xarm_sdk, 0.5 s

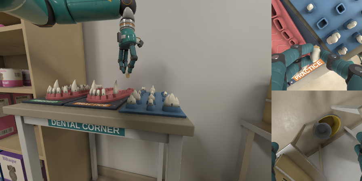R 433 -72 196, 0 0 -100, 0 100 0, 126, tips 0 -75 146, 12 74 147, -12 74 147. L 406 368 120, 1 0 -100, -13 -99 0, 10, tips 0 13 145, 12 -14 146, -12 -15 146. Base. Head 46 8. Camera 159 67 88, 69 71 -14, 72 -70 0
right.set_servo_cartesian([433.4, -71.5, 196.2, 179.9, 0.0, -180.0])
right.set_gripper_position(850)
right.move_thumb(0.0, -74.9, 145.6)
right.move_index(11.5, 73.6, 146.7)
right.move_middle(-11.5, 73.6, 146.7)
left.set_servo_cartesian([406.4, 368.0, 120.2, -179.9, -0.4, -7.7])
left.set_gripper_position(69)
left.move_thumb(0.0, 13.1, 144.8)
left.move_index(11.5, -13.5, 146.5)
left.move_middle(-11.5, -14.8, 146.3)
base.move(0.0, 0.0, 0.0)
head.move(45.8, 8.3)

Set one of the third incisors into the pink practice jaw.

right.set_servo_cartesian([433.4, -71.7, 196.2, 180.0, 0.0, -180.0])
left.set_servo_cartesian([326.8, 449.6, 100.4, -179.8, -0.1, 46.1])
left.set_gripper_position(0)
left.move_thumb(0.0, 10.6, 143.8)
left.move_index(11.5, -11.2, 145.0)
left.move_middle(-11.5, -11.9, 146.3)
